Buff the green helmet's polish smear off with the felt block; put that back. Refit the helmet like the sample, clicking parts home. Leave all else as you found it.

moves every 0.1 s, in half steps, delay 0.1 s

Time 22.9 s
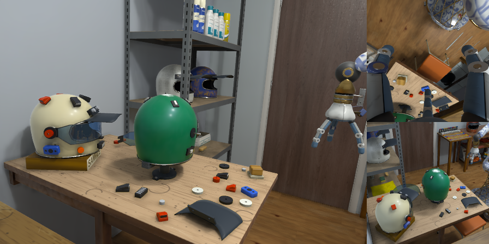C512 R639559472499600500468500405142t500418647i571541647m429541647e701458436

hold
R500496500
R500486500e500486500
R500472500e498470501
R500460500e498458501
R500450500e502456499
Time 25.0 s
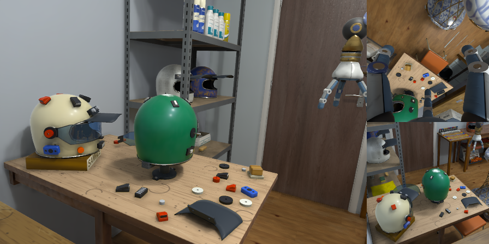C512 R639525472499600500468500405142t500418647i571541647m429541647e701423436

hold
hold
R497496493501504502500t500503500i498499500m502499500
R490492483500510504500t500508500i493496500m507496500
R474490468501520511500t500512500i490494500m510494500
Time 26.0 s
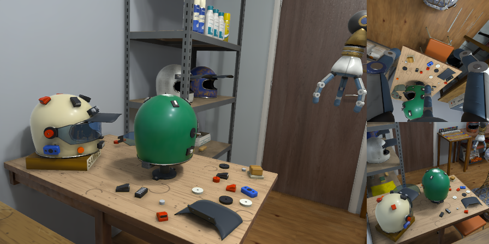C512 R627521461485599502444493417121t500429648i558534648m442534648e704423434

R490492494500506504500t500505501i495497501m505497501
R497496499t500519502i477487501m523487501
Rt500501500i501500500m499500500
hold
hold
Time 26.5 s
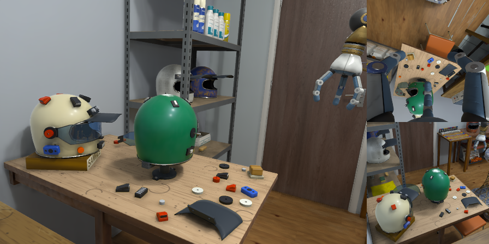C512 R625519460482598502441491420102t500438648i550529648m450529648e705423433

hold
R500492500t500505500i496498499m504498499
R500482500t500511500i491495500m509495500
R500470500t500511500i491495500m509495500
R500462500t500508500i490494500m510494500
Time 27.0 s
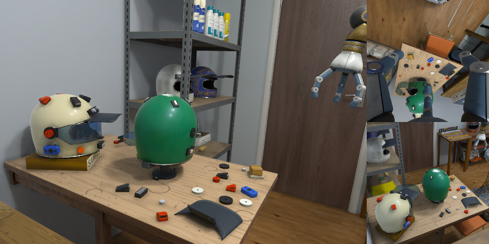C512 R625517459482598502441491420104t500440647i552530647m448530647e705422433

R500466500t500505500i490494500m510494500
R500476500t500504500i490494500m510494500
Rt500506500i491495500m509495500
Rt500507500i496498500m504498500
Rt500508500i497498500m503498500
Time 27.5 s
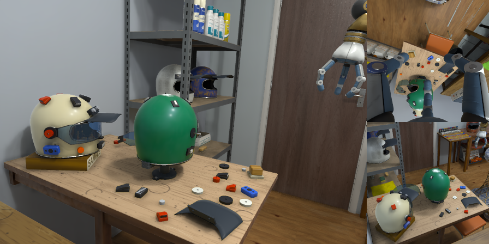C512 R625511459482598502441491420077t500449647i539522647m461522647e708422432

Rt500503499i495497499m505497499
Rt500512498i482489495m518489495
Rt500504500i499500500m501500500
Ri504503501m496503501 B501498502
B504494505
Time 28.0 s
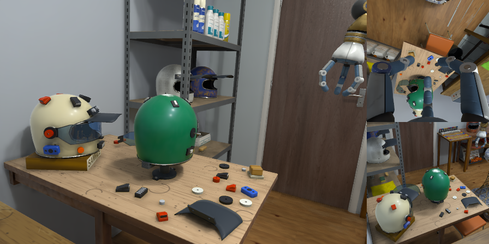C512 R625511459482598502441491420056t500460646i530517645m470517645e708422432

B507489508
Ri502501500m498501500 B510484511
B513480515
B516476518
B519471521
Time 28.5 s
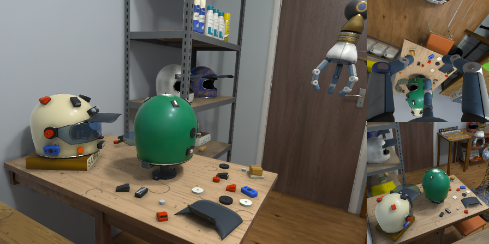C512 R621511464482598502444491417067t500459647i536521647m464521647e706422439

R499500503 B521467524
B523464527
B526461530
B529457533
B531454535
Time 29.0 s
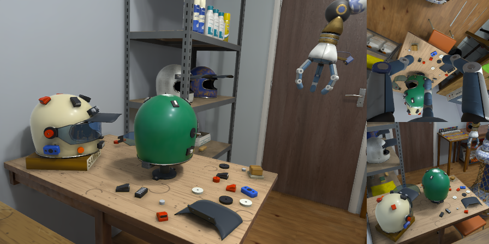C512 R612511475482598500453492412068t500459647i536521647m464521647e699422457

B533450537
B535448539
B537446541
B538444543
B539442544
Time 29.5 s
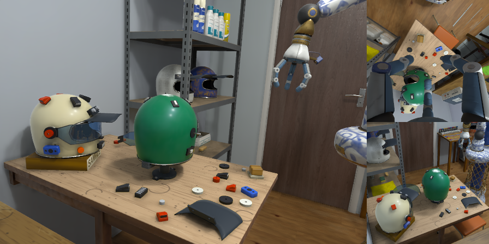C512 R595511490482598497466491406068t500459647i536521647m464521647e685422484

B540440545
B542439546
B542438547
B543437548
B543437547
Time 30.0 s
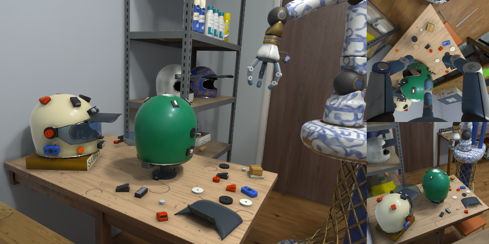C512 R574511504483598494482492402068t500459647i536521647m464521647e663422512

B543438547
B542438547
B542439547
B541440546
B540441544
